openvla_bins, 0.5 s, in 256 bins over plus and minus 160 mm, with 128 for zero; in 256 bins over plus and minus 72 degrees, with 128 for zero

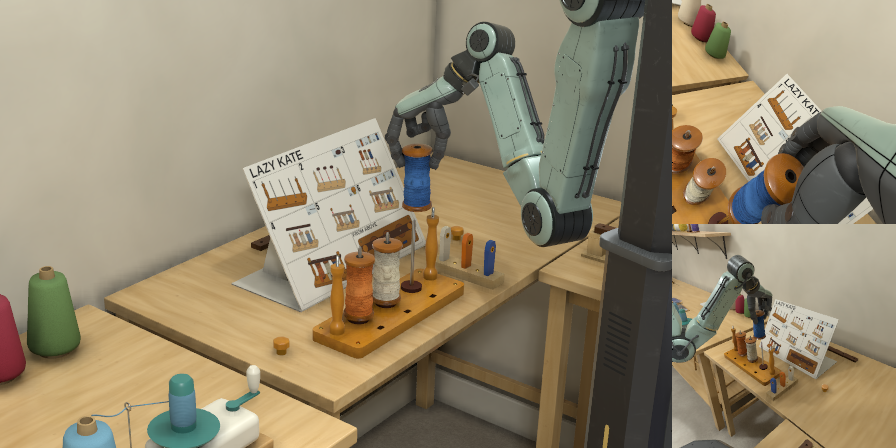R 154 -125 2111, -1 92 39, -94 -14 30, 40, tips 19 23 148, 30 84 150, 9 80 150, -14 51 67. Base. Camera 1013, 1 -92 -39

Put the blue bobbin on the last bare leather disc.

128 128 128 128 128 128 54 128 128 128 128 128 128 128 128 128 128 128 128 129 128 128
